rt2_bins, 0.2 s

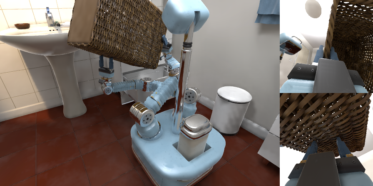R 416 264 699, -1 -10 99, 82 57 7, 66. L 374 -157 799, -9 49 87, 95 32 -8, 23. Camera -563 576 1001, 75 -44 -49, -51 -86 -1

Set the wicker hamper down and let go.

0 128 129 126 127 128 128 76 128 129 128 127 128 128 255
